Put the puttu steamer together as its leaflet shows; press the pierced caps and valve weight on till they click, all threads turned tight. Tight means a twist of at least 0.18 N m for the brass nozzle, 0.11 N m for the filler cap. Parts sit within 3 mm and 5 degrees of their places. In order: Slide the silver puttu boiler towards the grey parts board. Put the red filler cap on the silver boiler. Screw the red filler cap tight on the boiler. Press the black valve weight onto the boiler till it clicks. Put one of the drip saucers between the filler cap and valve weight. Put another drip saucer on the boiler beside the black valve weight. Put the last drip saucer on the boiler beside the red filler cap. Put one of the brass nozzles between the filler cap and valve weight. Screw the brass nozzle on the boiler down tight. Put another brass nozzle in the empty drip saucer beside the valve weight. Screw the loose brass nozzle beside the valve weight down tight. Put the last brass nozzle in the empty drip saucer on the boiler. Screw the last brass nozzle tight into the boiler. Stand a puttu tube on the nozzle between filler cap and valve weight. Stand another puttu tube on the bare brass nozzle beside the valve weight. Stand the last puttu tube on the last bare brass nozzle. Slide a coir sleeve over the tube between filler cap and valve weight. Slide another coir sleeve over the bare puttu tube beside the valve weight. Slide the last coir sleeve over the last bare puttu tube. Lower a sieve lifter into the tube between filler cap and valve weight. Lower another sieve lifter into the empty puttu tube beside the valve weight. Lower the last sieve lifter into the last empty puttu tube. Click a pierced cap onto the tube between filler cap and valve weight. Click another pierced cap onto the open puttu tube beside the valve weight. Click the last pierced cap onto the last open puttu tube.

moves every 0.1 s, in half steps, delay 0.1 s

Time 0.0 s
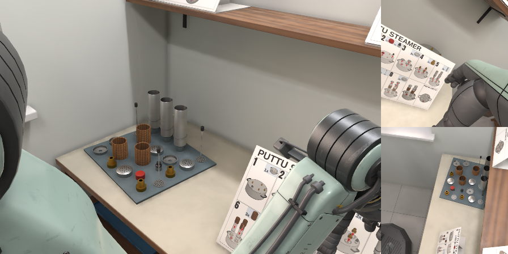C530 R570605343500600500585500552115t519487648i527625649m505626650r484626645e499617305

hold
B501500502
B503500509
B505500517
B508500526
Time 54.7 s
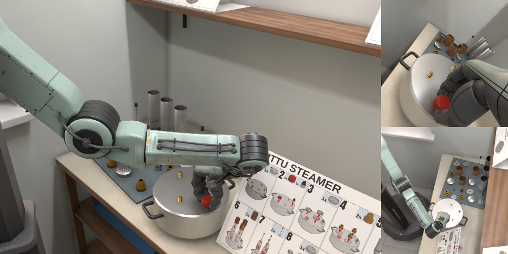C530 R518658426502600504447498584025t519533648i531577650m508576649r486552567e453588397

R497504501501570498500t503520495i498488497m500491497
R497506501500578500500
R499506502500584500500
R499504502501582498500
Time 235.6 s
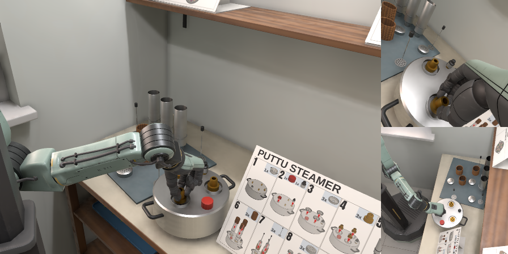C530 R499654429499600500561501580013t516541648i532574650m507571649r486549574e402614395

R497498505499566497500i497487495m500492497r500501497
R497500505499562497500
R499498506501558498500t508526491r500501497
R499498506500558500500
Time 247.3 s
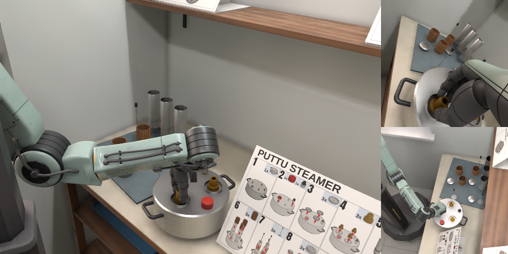C530 R499654429500600500479500598019t519537649i531576650m508575650r487548579e425606396

R500500500500522500500t501509497i499495498m500496498r500500499
R498500499500562500500t502518494i498491497m499492496r500500497
R496502500500584500500t502519494i498490497r500500496
R496500500501584498500t503521493i498489497m500493497
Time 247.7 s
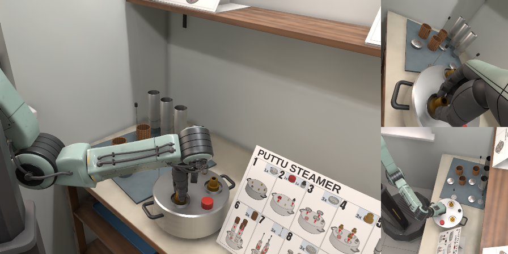C530 R499655429499600499500501600015t519539648i531574650m508572649r487548578e419609396

R497500501499580497500t504523492i498488496m500492497r500500497
R498500503498576499500i498487495m500491496r500500497
R498500503500570500500t505523492r500500497
R498500503501566498500r500501497
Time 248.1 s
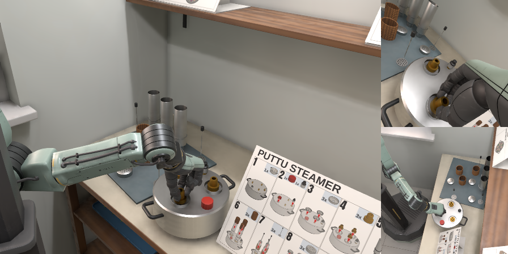C530 R499655429499600500553501585014t518540648i531574650m508572649r487548575e401614396

R498500503499564497500r500501497
R498498503498560499500
R500498504498558499500t506523491r500501497
R500500504498558499500
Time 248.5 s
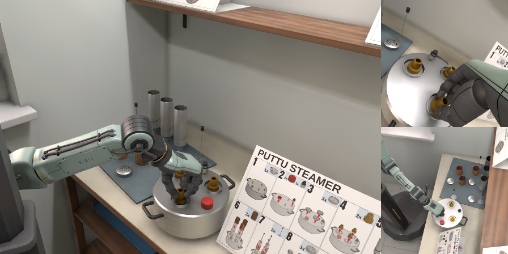C530 R498655429499600500590500544013t517540648i531573650m508572649r486549571e391615396

R500498504498558499500
R501498505500558500500r500502499
R502498504500558500500
R501498505498560499500
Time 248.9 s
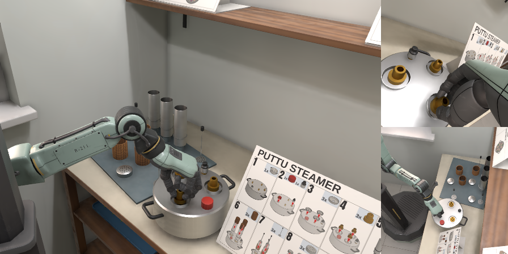C530 R498655429500600500600500500013t518540648i531573649m508571649r486550568e389615396

R501498505498564499500
R504498505500564500500
R504498505499568502500
R504498505499576502500t507524492
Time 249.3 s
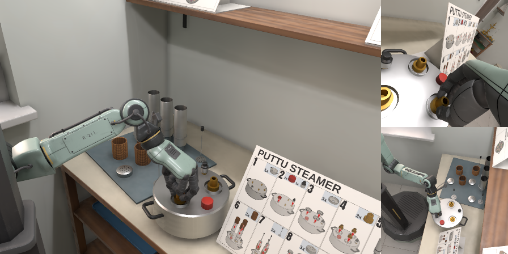C530 R498655429500600500589500454013t518540648i531573649m508571649r486552568e394615400

R504498505499576502500
R505498503499548502500
hold
hold
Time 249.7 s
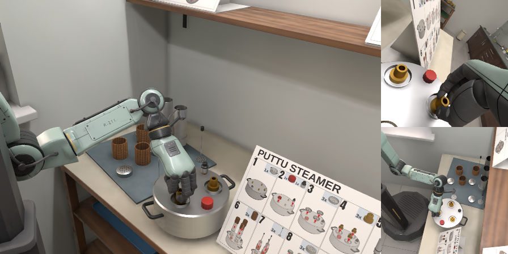C530 R498655430500600500556500417013t518540648i531573649m508571649r486552568e405612408

R503498502500498500500t506518494i498491497m500494497
Rt502506498i499497499m500498499
Rt500499500i500501500m500501500
R503498502500494500500
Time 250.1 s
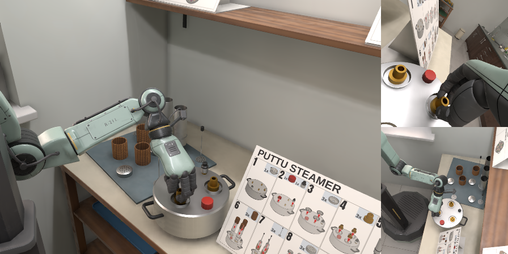C530 R498655430500600500556500417014t518540648i531574649m508572649r486552568e405612408

R503498502500466500500i500501500m500501500
R502500501499434502500t501500500m500501500
R498500499500424500500t500498500i500503500m500502500
R498498499501428498500i500501500m500502499
